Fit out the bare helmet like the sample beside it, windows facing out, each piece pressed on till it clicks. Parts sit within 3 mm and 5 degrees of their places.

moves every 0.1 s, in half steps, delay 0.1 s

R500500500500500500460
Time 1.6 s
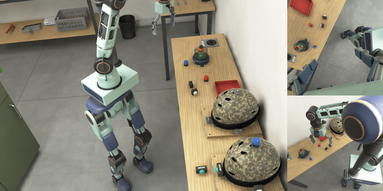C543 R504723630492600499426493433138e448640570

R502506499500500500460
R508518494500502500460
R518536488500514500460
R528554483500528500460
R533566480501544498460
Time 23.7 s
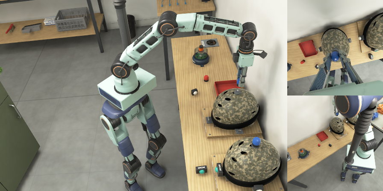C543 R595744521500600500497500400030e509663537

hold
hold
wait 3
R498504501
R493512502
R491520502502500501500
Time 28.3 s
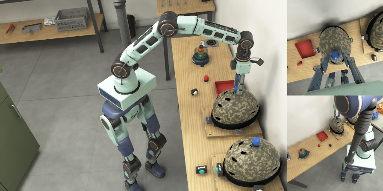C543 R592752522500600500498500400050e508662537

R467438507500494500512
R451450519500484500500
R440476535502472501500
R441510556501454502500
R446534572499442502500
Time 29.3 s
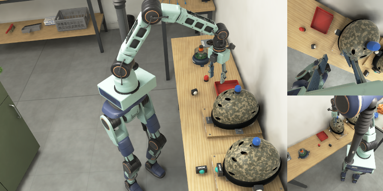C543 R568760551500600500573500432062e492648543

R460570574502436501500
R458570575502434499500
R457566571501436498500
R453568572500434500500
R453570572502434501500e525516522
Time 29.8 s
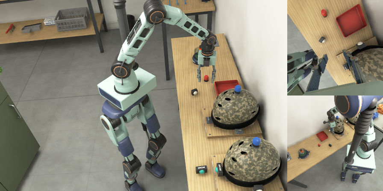C543 R557779571500600500599500487062e496651547

R454572568502436501500
R455572564502440501500
R461574556502456501500
R472572542500474500500
R483560524500488500500
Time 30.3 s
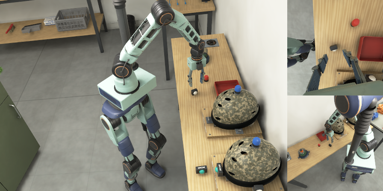C543 R546799587499600500594501534062e506659554

R493538509
R498518499
R500506500
hold
hold
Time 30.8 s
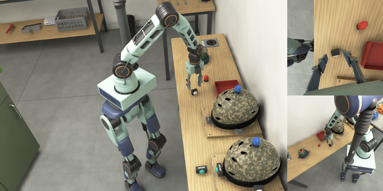C543 R546804589499600500594501535062e509661556

R501508498
R501520496
R501536496501502498500
R501546496
R501540498
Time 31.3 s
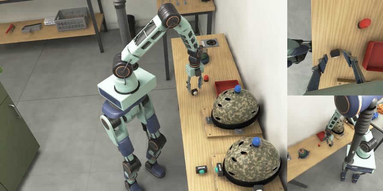C543 R546811588500600500594500534062e512665558

R502524499
R500512500
R499506502
hold
hold
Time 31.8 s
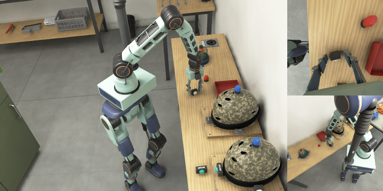C543 R546815588500600500594500534062e514668560

R501500498500500500460
R501500498500500500460
R500500500500500500460
R500500500500500500460
R500500500500500500460
R500500500500500500490
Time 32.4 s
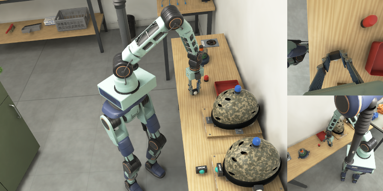C543 R546815588500600500594499534037e514668560

R500500500500500500490
R500500500500500500490
hold
hold
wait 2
R500486500
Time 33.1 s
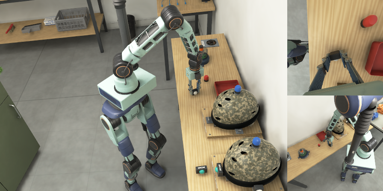C543 R546815588500600500594499534037e514668560

R499468498
R501442488
R501424475
R500418454499504502500
R503422432499506502500
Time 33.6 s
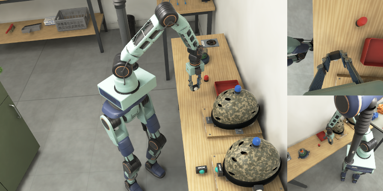C543 R546799582501600500594499533037e505657551

R504438414500508500500
R503456401500510500500
R503470395499510502500
R504476391499510502500
R504478389500510500500
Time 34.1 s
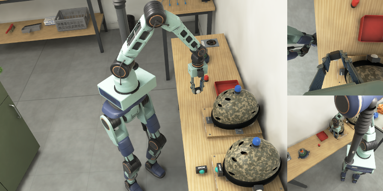C543 R547787559500600500597500526037e494651539

R504476391500510500500
R503474393500510500500
R505474393498510499500
R510474391498510499500e480498474
R516476392498510501500
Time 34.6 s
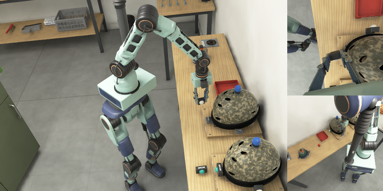C543 R548781529501600501599499516037e486648527

R526480393499510502500
R536488396500510500500
R550500404498510499500
R564506412498510499500
R579512425498510499500
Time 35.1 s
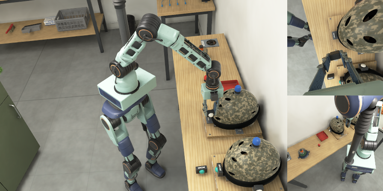C543 R559777499500600501600500506037e490656514

R590518438499510498500
R599520457499510498500
R605520474499508498500
R597526494498504499500
R585534507499504498500
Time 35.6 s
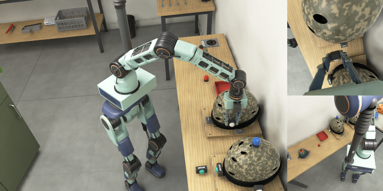C543 R582782488500600501600500499037e504672508

R553536511
R522528510499500498500
R506514508
R503504505
hold
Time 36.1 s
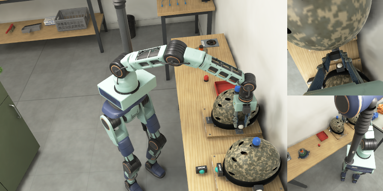C543 R592789490500600500600500498037e513684509

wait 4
R502508501
R503516503498498499500
R503522503
R501524502
R500524500
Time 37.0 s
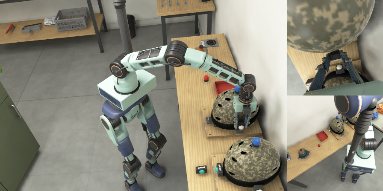C543 R592792490500600500600500499037e514686510

R500522500
R500516500
R500514500
hold
hold
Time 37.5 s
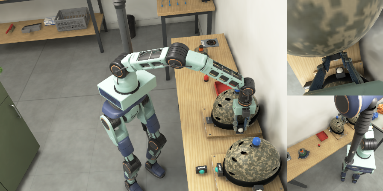C543 R593797490500600500600500499037e516688509

hold
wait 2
R500510500
R500522500
R500528500
R500534500
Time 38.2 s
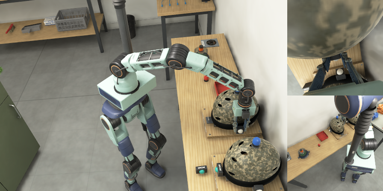C543 R592799490501600500600499499037e516690509

R500538500
R500542500
hold
hold
R500528500
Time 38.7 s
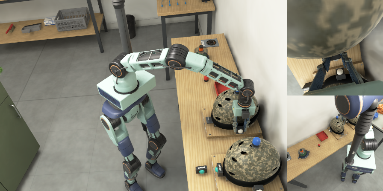C543 R592799490501600499600499499037e516690509

R500514500
R500504500
R500494500
hold
R502492501
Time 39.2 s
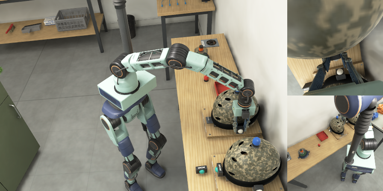C543 R592799490501600500600499499037e516689509

hold
hold
R500492500499500502519
hold
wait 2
R500504500
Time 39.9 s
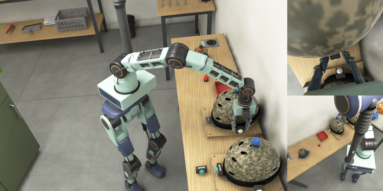C543 R593797490500600499600500499056e516689509

hold
hold
hold
R499488496
R500474492
R497456482
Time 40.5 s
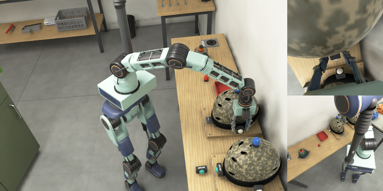C543 R592797490500600499600500499056e516688509

R487448471502500501515
R465460461
R442478457500498500500
R421490455500496500500
R409496456
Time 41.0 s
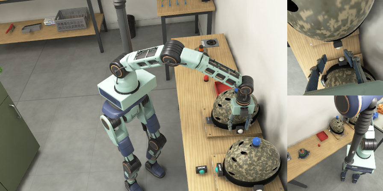C543 R583786481500600499600500500071e506678504

R401504453500498500500
R401512453500498500500
R407520453501496502500
R410524452501496502500
R411524446
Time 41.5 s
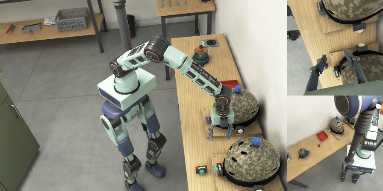C543 R559789469501600500600499502071e493670499

R411522440500498500500
R422524430
R436528426499498502500
R456536427499498502500
R474544437500498500500
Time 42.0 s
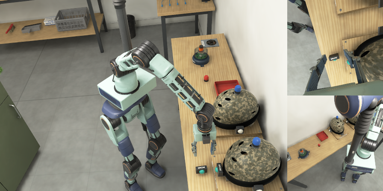C543 R536796450500600500600500504071e480672488

R490542462
R498534485
R501516496
hold
hold
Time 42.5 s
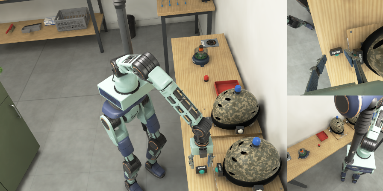C543 R534805443500600500600500505071e481678483

R501500502
hold
hold
R502508501
R504518501
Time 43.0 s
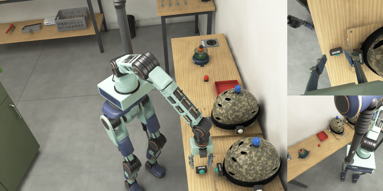C543 R534805443500600500600500505071e481678483

R508532500500498500500
R508540500
R504536501
R500522500
R500510500
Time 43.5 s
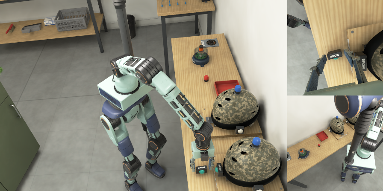C543 R536813443500600500600500506071e484684481

R500504500
hold
R500500500500500500460
R500500500500500500460
R500500500500500500460
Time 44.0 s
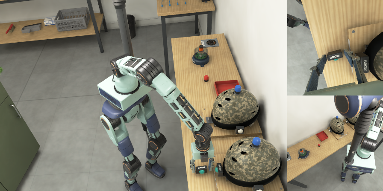C543 R536814443500600500600500506068e484684481

R500500500500500500460
R500502500500500500490
R500502500500500500490
R500502500500500500490
hold
